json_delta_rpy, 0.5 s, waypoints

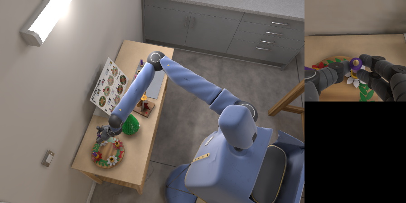R 815 181 162, 55 19 -81, 25 -97 -6, 10, tips 0 -18 176, 15 15 178, -15 13 178. Base. Camera 243 424 1576, 25 -42 -87, -85 -52 1

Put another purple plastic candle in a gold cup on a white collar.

{"arm": {"position": {"x": -3.5, "y": -1.0, "z": -13.2}, "rotation": {"roll": 0.1, "pitch": 0.0, "yaw": 0.0}, "grip": 0.00, "thumb": {"thumb_x": 0.0, "thumb_y": 6.9, "thumb_z": -2.3}, "index": {"index_x": 0.0, "index_y": -7.7, "index_z": -2.7}, "middle": {"middle_x": 0.0, "middle_y": -3.5, "middle_z": -1.2}}}
